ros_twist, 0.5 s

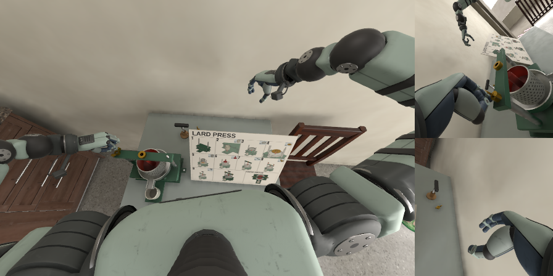R 449 -237 349, 0 0 -100, 91 42 0, 41, tips 13 13 105, 20 66 106, 6 65 105, -8 34 55. L 359 308 239, 9 -28 -96, -29 91 -29, 0, tips 18 -36 68, 15 -36 103, 5 -36 63, -8 -34 56. Base. Head -8 64. Camera 115 -7 738, 43 -6 -90, -14 -99 0

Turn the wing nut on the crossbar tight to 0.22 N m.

right_twist: {linear: {x: -0.001, y: -0.002, z: 0.000}, angular: {x: 0.00, y: 0.00, z: 0.00}}
right_gripper: {position: 0.041}
right_thumb: {thumb_x: 0.000, thumb_y: 0.000, thumb_z: 0.000}
right_index: {index_x: 0.000, index_y: 0.000, index_z: 0.000}
right_middle: {middle_x: 0.000, middle_y: 0.000, middle_z: 0.000}
right_ring: {ring_x: 0.000, ring_y: 0.000, ring_z: 0.000}
left_twist: {linear: {x: -0.058, y: -0.008, z: 0.000}, angular: {x: 0.00, y: 0.00, z: 0.00}}
left_gripper: {position: 0.000}
left_thumb: {thumb_x: 0.000, thumb_y: 0.000, thumb_z: 0.000}
left_index: {index_x: -0.001, index_y: -0.007, index_z: 0.002}
left_middle: {middle_x: 0.000, middle_y: 0.000, middle_z: 0.000}
left_ring: {ring_x: 0.000, ring_y: 0.000, ring_z: 0.000}
cmd_vel: {linear: {x: 0.000, y: 0.000}, angular: {z: 0.000}}
head: {pan: 0.00, tilt: 0.00}
